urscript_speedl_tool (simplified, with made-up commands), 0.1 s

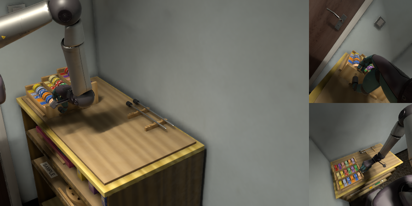R -397 706 1343, -34 83 44, -51 -55 66, 46, tips 15 11 124, 24 73 125, 6 73 125, -10 41 63, -21 39 59. Base. Camera 784, 0 46 89, 100 0 0

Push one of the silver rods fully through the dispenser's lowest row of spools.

speedl(in_tool([-0.003, 0.032, 0.022, 0.00, 0.00, 0.00]), a=5)
rq_move(175)
set_thumb([0.000, 0.015, 0.000])
set_index([0.000, 0.000, 0.000])
set_middle([0.000, 0.000, 0.000])
set_ring([0.000, 0.000, 0.000])
set_little([0.000, 0.000, 0.000])
set_base([0.000, 0.000, 0.00])
